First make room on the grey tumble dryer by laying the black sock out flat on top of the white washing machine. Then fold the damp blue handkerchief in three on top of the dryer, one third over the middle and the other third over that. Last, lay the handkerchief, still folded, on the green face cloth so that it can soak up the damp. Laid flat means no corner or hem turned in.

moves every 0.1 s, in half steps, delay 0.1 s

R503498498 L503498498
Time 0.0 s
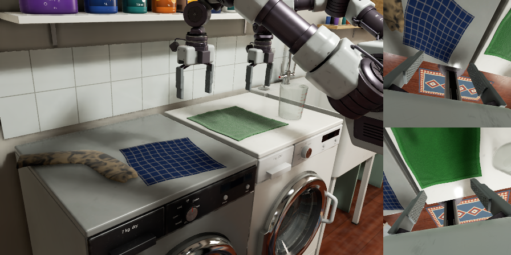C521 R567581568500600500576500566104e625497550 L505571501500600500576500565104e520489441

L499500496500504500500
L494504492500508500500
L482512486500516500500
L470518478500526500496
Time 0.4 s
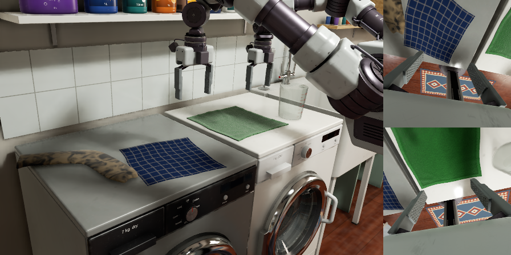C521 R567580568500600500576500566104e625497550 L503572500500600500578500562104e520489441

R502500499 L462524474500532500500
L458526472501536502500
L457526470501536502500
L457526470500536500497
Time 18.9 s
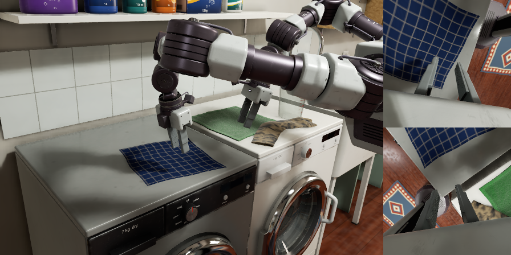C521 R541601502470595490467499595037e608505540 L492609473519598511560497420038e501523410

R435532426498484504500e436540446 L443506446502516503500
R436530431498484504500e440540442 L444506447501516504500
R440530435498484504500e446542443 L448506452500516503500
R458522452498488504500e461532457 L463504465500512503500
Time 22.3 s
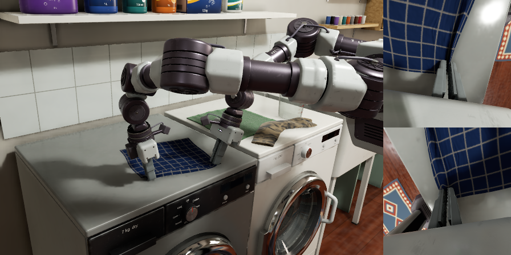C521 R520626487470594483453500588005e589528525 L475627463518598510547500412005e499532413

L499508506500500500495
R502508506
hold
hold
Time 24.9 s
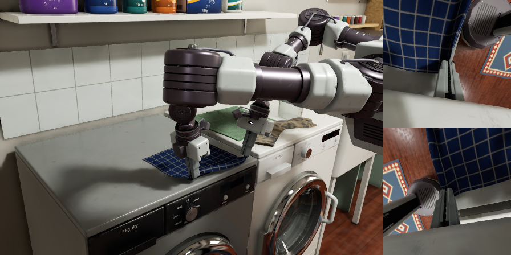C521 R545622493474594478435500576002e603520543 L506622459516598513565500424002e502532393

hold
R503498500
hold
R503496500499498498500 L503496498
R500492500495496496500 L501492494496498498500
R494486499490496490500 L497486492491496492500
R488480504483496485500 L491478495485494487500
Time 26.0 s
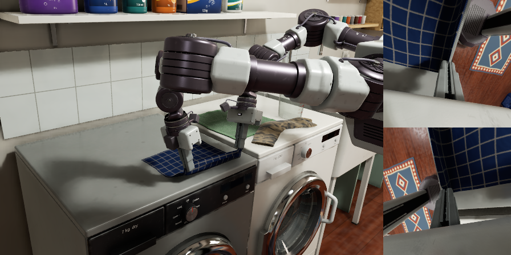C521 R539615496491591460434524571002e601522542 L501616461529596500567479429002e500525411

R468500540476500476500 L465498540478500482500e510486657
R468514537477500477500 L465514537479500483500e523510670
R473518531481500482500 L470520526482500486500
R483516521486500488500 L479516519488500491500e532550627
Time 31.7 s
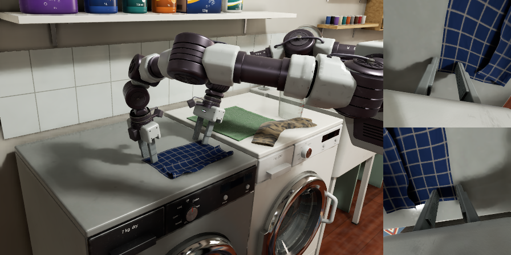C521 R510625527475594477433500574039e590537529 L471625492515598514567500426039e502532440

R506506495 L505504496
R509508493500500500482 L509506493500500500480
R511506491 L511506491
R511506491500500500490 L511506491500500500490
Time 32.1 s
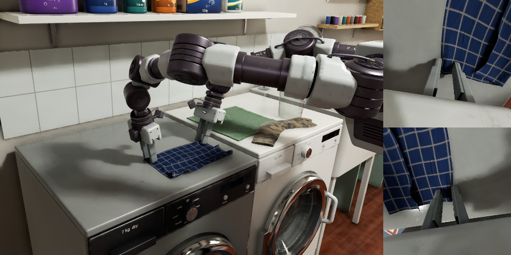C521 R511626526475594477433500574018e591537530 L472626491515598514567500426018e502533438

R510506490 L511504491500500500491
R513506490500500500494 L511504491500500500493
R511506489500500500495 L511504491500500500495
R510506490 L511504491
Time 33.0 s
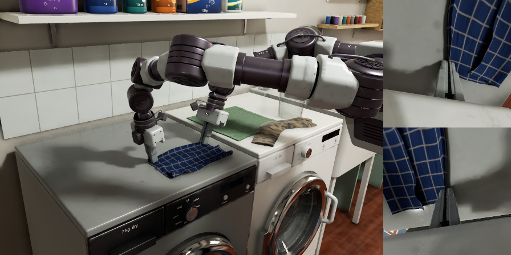C521 R513626523474594477433500574003e592536532 L474627489515598514567501426002e501533434

R506486498506500505500 L502484496508500507500
R509468495514500512500e519458521 L504466495515500513500
R515450491518500517500 L508450491520500520500
R525448483520500520500 L517448482526500523500
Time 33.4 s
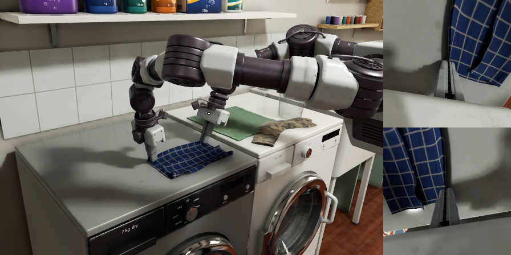C521 R513624523471594482433494574002e594531535 L474624489510598519567508426002e500531426

R527454476522500521500 L523454474527500525500
R530468470523500520500 L530468470527500525500
R533478467523500520500 L531478468530500525500
R536492462523500520500 L535492463528500524500
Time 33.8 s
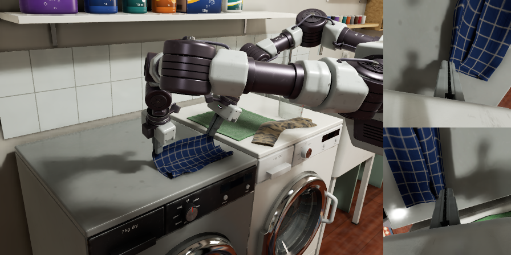C521 R518615518457590496436472572002e601520540 L478615484493592537563533430002e501531401

R539502462523500520500 L536502462527500525500
R536514465522500518500e479498473 L536514465526502523500
R532520470519500518500e473508468 L531518468524502522500
R523518477515500513500e477518477 L523516477518500517500
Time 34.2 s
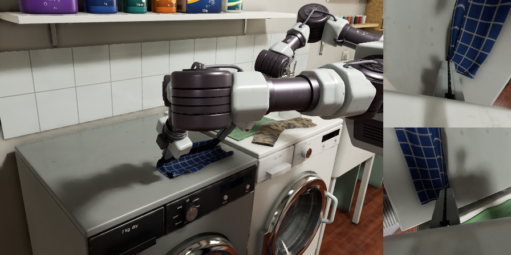C521 R525615510444582511441452565002e600517537 L485615476478580555555557439002e508539378

R515512486509500508500e485526491 L516512485511500511500
R506504498e494522502 L506504495506500505500
R501496504501502502518e502516509 L501498502503500500518
R498490507 L498488504
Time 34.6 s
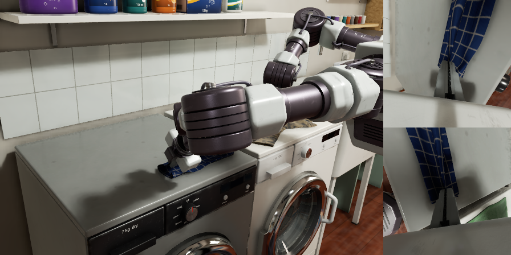C521 R528618507439577517445443561002e597521535 L488618473471573562549567445002e512543370

R498484507500500500533 L497482502500500500531
R498480507 L495480504
R499482508500500500530 L496482505500500500525
R499486508 L498484504
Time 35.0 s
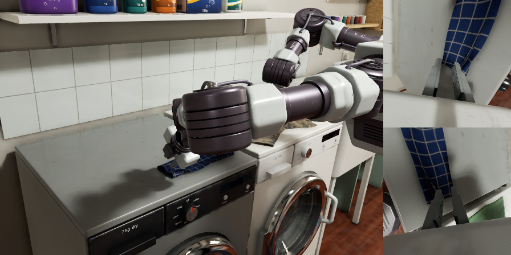C521 R527615509439577517445443561028e598520537 L487615474471572563549567445034e512542370

R501490504 L501488502
R509492493499500498500 L509492493496500498500
R517494482494500495500 L518496484492500493500
R522498476487500490500 L524500479486500488500
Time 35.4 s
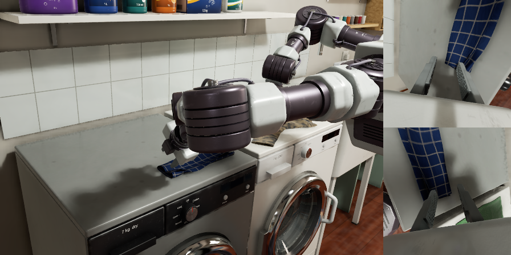C521 R528613508440578516445444562045e599518537 L487613473472574561550566444045e512542369

R523504477483500485500 L524504479478500482500
R517510482480500480500 L519508485474500477500
R510512487477500480500 L514512492472500474500
R507512489476500478500e509510515 L511514494470500475500
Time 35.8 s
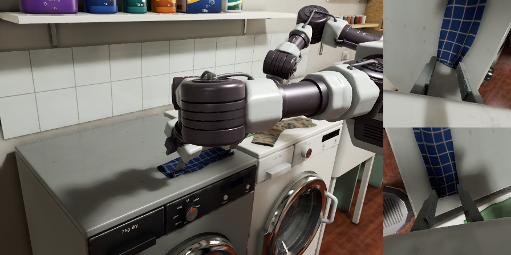C521 R531614504449586506439459568045e601520540 L491614469483585549558549435045e508538377

R507512489476500478500 L512514496470500475500
R509512488477500480500 L512514493470500475500
R512514486477500480500 L515516491470500475500
R515518481478498482500 L520518487474500477500e482484565
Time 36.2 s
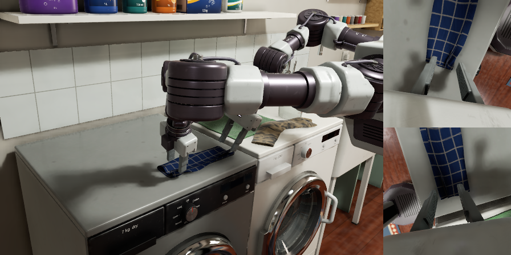C521 R532617502461592492435479573045e602522542 L493617469498594533564526428045e504535387

R519522475479498483500 L525520483477500480500e486486551
R521522471485500487500 L527522476483500485500
R522518473491500492500 L527520476487500490500
R520514480496500495500 L523514480
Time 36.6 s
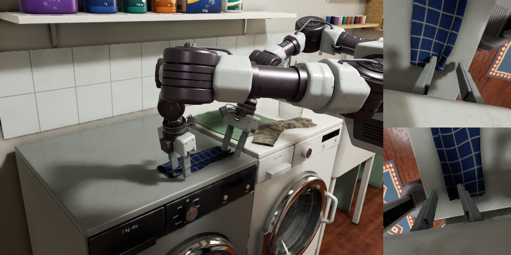C521 R535622497474594478433499575045e601528543 L498623464513598516567503426045e501533398

R515506486 L516506488
R511492494 L508492491500500500500
R507478499502500499500 L502478496
R501466507505500491500 L495464504496500501500
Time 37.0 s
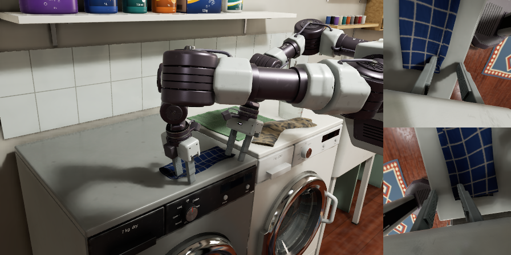C521 R538622494475594477433500574045e601527543 L500623462515598514567500426045e502533396

R492458516508500484500 L490456513491500502500
R479460529513500480500 L477458526490500503500
R469466542513498477500e457464425 L467464539490500503500e495458575
R456476554509498483500 L454474551e497458588
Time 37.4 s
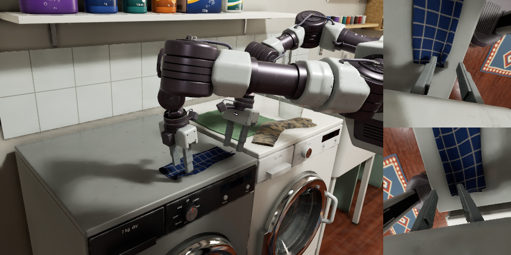C521 R535615499487598484433503574045e595519532 L496615466514599508567497426045e501526406

R448482560507500492500 L447480559497500502500
R456488551 L456488551
R471492535 L474494535
R488496517 L489496516
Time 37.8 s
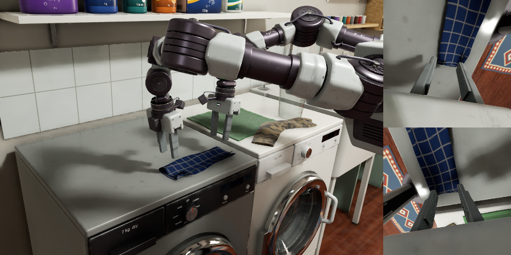C521 R525612510493599487433505574045e590520524 L486612477513599506567495426045e501523420

L498496504
hold
hold
hold
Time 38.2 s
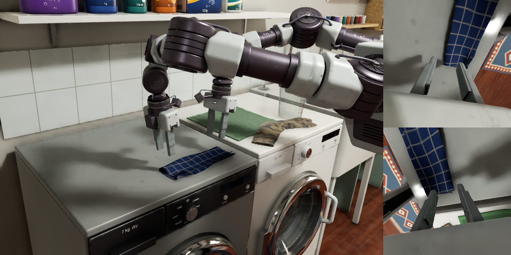C521 R524611511493599487433504574045e590520523 L485612478513599506567496426045e501523421

hold
R504500502
L502498499
R503500500
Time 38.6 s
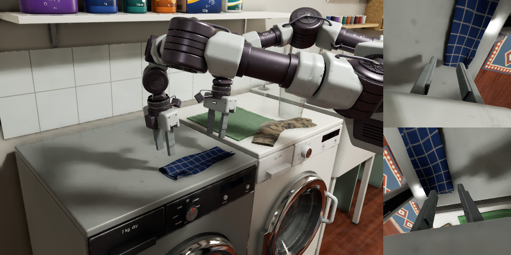C521 R523612512493599487433504574045e590520523 L485612478513599506567496426045e501523421

R503498500 L503498500
hold
hold
R503512500 L504510499
R504526502500498497500 L506526498500498500500
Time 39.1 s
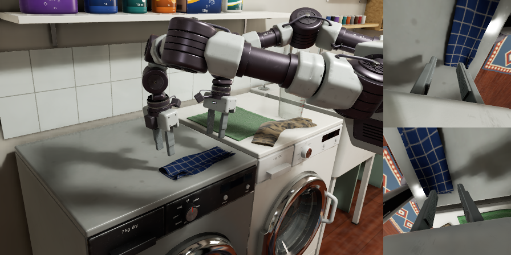C521 R523612512493599488433504574045e590521523 L484612478513599506567496426045e501523421

R505544504502498496500 L508544497
R504554502503498498500 L506552495500498497500
R504550502503498498500 L506548495
R504536502 L506534498500498500500
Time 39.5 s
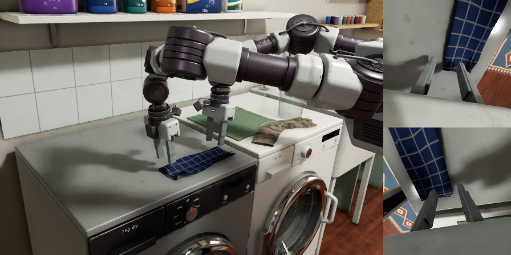C521 R523620513495599488432505574045e587526521 L485620478513599506568495427045e500527422

R506520501 L506520501
R507510499 L504510499
hold
R506506498500500500487 L504504499500500500487
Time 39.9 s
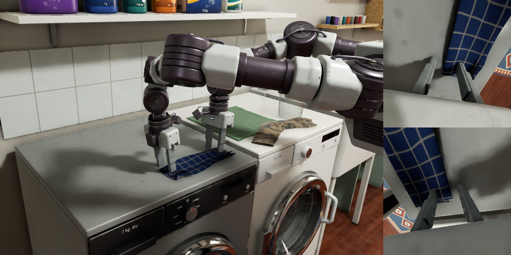C521 R523625513495599489432505573045e586530520 L485625477513599506568496427045e500530422

R509508495499500498500 L508506497499500498500
R513510490498500497477 L511508491498500497477
R511508489496500495500 L513508490498500497500
R511508489495500496481 L513506490495500496481
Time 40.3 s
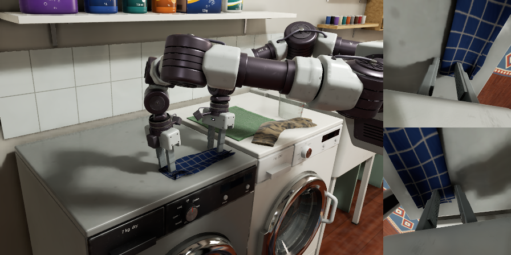C521 R524626512496599489432505573029e586531520 L486626477514599506568495427030e500531422

R513508487495500496500 L513506490494500495500
R516506488494500495492 L514506489494500495492
R516508488495500494494 L515506486496500495494
R514510489498500497500 L512508486498500497495
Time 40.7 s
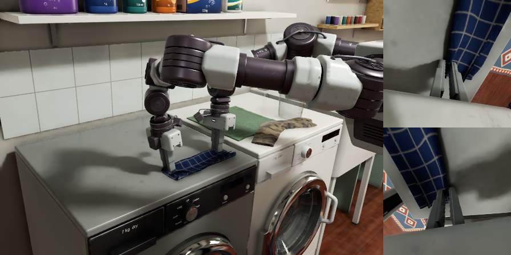C521 R526627510499599485432511573008e586532520 L489627475517598502568490428008e500531423

R511510491 L509510488
hold
R506510498
hold
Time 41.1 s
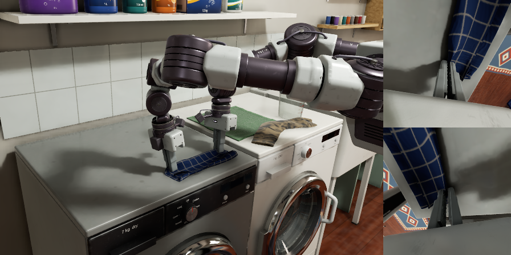C521 R527627509500599484433511573007e586532520 L490627474518598502568488427003e500532422

hold
R507504499 L498500494
R507496499 L499492496
R510482503 L500478497500500503500
R514466505 L504462499
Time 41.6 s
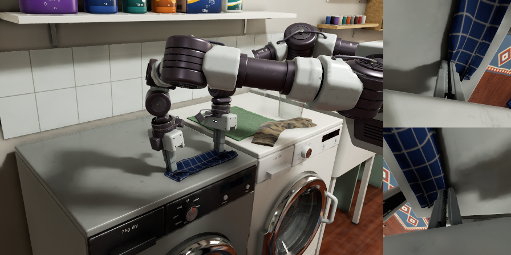C521 R527626509500599484433512573006e587530521 L490626474519598502568488428003e500531421

R514456505 L510454500e504470502
R512454503 L510454503e504472502
R510466503 L508466501
R507480502 L506478501
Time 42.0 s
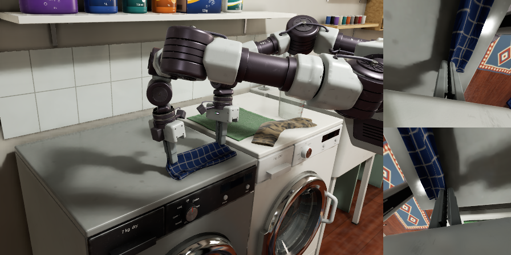C521 R529619509500599484433512573005e589525523 L491618474518598502568489427003e500526420

R506492501
hold
hold
hold
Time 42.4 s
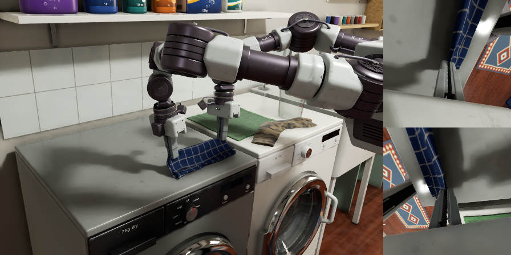C521 R529616510500599484433512573005e589523524 L491616474518598502568489427003e500525420

hold
hold
R504498499
L503498498
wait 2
R504498499
hold
R506498501 L504496502
R511494511503500500500 L509494511503500500500
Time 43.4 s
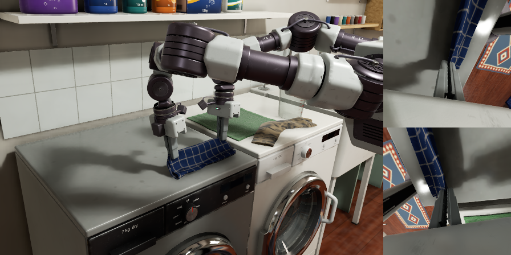C521 R529616510500599484433512573005e589523524 L491616474518598502568489428003e500525420

R520490525e510486513 L517490525
R532482548504498502500 L530482548504500502500
R542476571506498501500 L542474571508500504500
R549472583507500502500 L549470583509500505500
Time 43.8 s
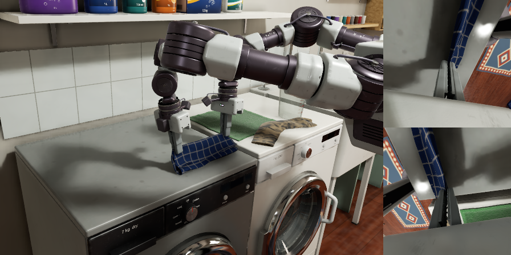C521 R534613519500599488432509573005e595518531 L496613484517598505568493427003e501524424

R552472586508500501500 L550470585510500503500
R553470588508500501500 L552470586510500503500
R552474586507500499500 L550472585510498503500e514484557
R551480589510500497500 L550476588511500504500
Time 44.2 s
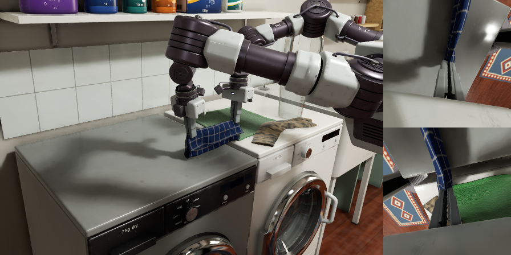C521 R543608535498600492432505573005e602513539 L506608500514598511568498427003e502522432

R551486589512500496500e526480518 L549482589511500504500
R551492592515500493500e522490516 L548490592510500503500
R552496594517500492500e517506519 L548494592510500503500
R553500595517500492500e514520525 L549498593511500504500
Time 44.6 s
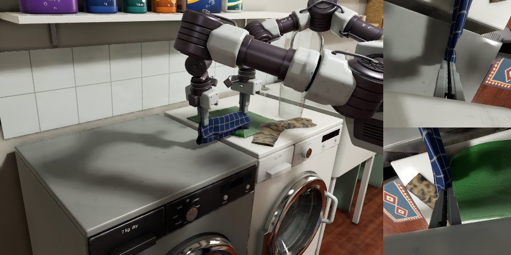C521 R555605557502600503432500573005e611509546 L517605521512598519568505427003e507520449

R553500595518500491500 L548498594511500504500
R552500594518500491500 L547498593511500504500
R551498592517500492500e509518515 L547500590511500504500
R552500594517500492500e513524520 L549502589511500504500
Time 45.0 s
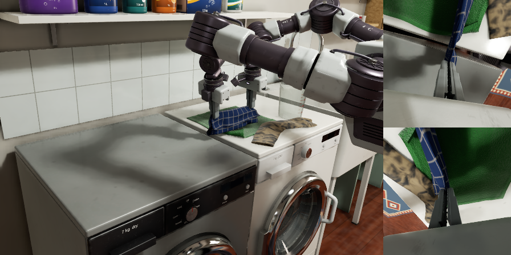C521 R565605577508599515432495573005e615511550 L527605541510596526568513428003e515522463

R553508588515500493500e512522519 L547506587509500505500
R551520579512500496500e517526522 L547518580509500505500
R544532567509500498500e518540527 L540532565508498504500
R526538553507500499500 L520540553507498502500
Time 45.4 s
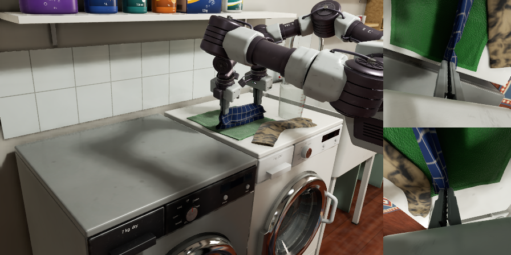C521 R575609594511597522431491572005e619516556 L537609558507595531568519429003e524526477

R506542541 L501542540
R488542530503500500500e472564496 L482544529504500502500
R480540523 L473542521
R481536517 L475536517
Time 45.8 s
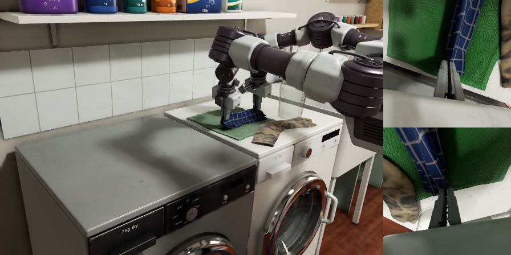C521 R574619602511597524432490572005e616527556 L536618566506594533568521429003e529533483

R484528515e459556476 L480528513500500500500
R489518509e467548480 L483520508
R495512504 L490512503
L494504499
